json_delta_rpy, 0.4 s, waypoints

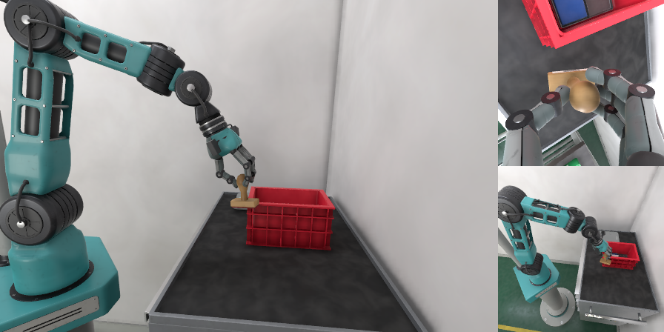R 382 -269 191, 36 -29 -89, 44 -79 43, 23, tips 0 -17 121, 19 12 121, 0 21 124, -19 14 122. Camera 25 -715 350, 63 75 -21, 77 -64 2

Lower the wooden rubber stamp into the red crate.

{"arm": {"position": {"x": 80.4, "y": -11.4, "z": 22.8}, "rotation": {"roll": 1.6, "pitch": -0.2, "yaw": 16.2}, "grip": 0.08, "thumb": {"thumb_x": 0.0, "thumb_y": 10.1, "thumb_z": -3.5}, "index": {"index_x": 0.0, "index_y": 0.1, "index_z": 0.2}, "middle": {"middle_x": 0.0, "middle_y": -12.3, "middle_z": -3.4}, "ring": {"ring_x": 0.0, "ring_y": -2.7, "ring_z": -0.9}}}
